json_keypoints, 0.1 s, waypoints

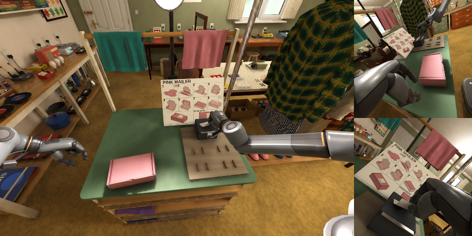R 624 -245 940, 45 1 -89, 89 1 45, 0, tips 16 39 123, 24 49 125, 6 53 124, -13 47 120. L 454 371 953, -14 -23 -96, -62 78 -9, 14, tips 17 -25 124, 25 -67 125, 6 -44 75, -13 -40 67. Base. Head -6 43. Camera 133 -8 1454, 73 -7 -68, -10 -100 0
{"right": {"points": [570.1, -246.4, 1046.5, 615.6, -244.8, 935.1, 633.4, -244.6, 944.1], "thumb": [16.3, 39.1, 122.6], "index": [23.7, 49.4, 124.6], "middle": [5.6, 52.5, 123.8], "ring": [-12.5, 46.6, 120.0]}, "left": {"points": [471.0, 398.8, 1068.6, 443.2, 384.1, 951.6, 464.2, 358.0, 954.7], "thumb": [16.6, -25.4, 123.6], "index": [25.3, -67.3, 125.1], "middle": [5.6, -44.0, 74.9], "ring": [-13.1, -40.3, 66.9]}, "base": [0.0, 0.0, 0.000], "head": [-0.099, 0.750]}

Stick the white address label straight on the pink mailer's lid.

{"right": {"points": [605.7, -245.3, 1079.4, 635.7, -244.0, 962.8, 654.6, -243.8, 969.3], "thumb": [18.5, 52.0, 118.0], "index": [23.0, 39.8, 120.6], "middle": [5.6, 49.0, 121.9], "ring": [-12.8, 46.4, 119.9]}, "left": {"points": [471.5, 399.4, 1067.8, 442.6, 383.7, 951.2, 464.0, 357.6, 954.3], "thumb": [16.8, -25.1, 124.1], "index": [25.1, -67.6, 124.5], "middle": [5.6, -44.7, 74.8], "ring": [-13.1, -40.5, 67.3]}, "base": [0.1, 0.0, 0.000], "head": [-0.097, 0.750]}
